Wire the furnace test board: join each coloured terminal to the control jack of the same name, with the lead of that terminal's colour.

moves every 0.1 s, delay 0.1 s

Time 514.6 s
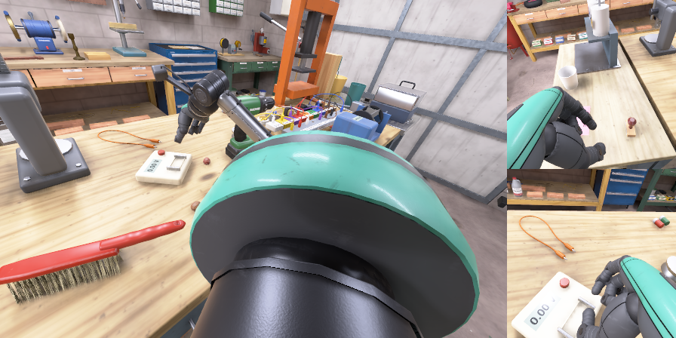C536 R451574381458590486482507598010t518529607i517565608m506544575r490540566l479539559e543576337 L389533182527588540583500444010t515471624i515435626m507457574r490460566l478461559e462521107 E426534

R466515517495503501500e468502510
R465513517496503501500e467499510
R465512518497504500500e467497509
R467510518498504499500e467493509
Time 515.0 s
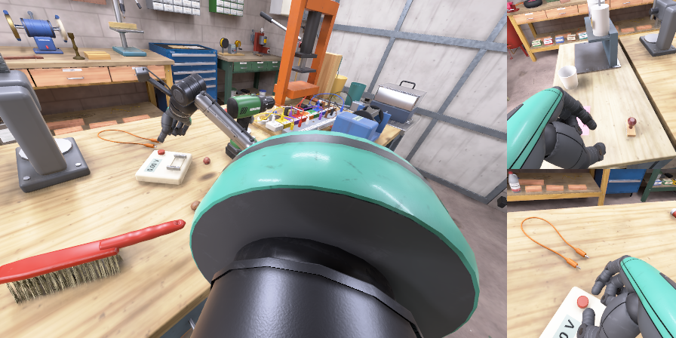C536 R438580388457588482486513598010t518529607i517565608m506544575r490540566l479539559e533576340 L389532182527588540583500444010t515471624i515435626m507457574r490460566l478461559e462521107 E426534

R469507519500504498500e469490509
R473505520501505497500
R477502521502506497500
R481499522503506497500e476484507
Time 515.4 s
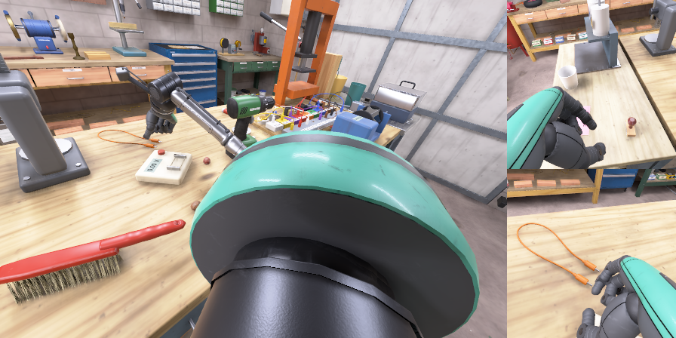C536 R424583397460590485494514599010t518529607i517565608m506544575r490540566l479539559e516570345 L389532182527588540583500444010t515471624i515435626m507457574r490460566l478461559e462521107 E426534

R485497523504506497500e480482507
R491495525505507496500e483482506
R495494524505507496500e485483505
R498492524505506497500e488483504
